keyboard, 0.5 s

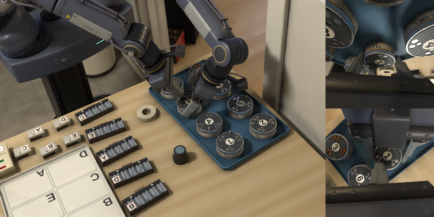R -53 898 948, 41 91 4, -4 7 -100, 0. L -25 920 927, -51 85 11, -22 0 -98, 69. Camera 1749, -8 71 70, 99 11 0

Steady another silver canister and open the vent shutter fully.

R> s24 q13 L> x8
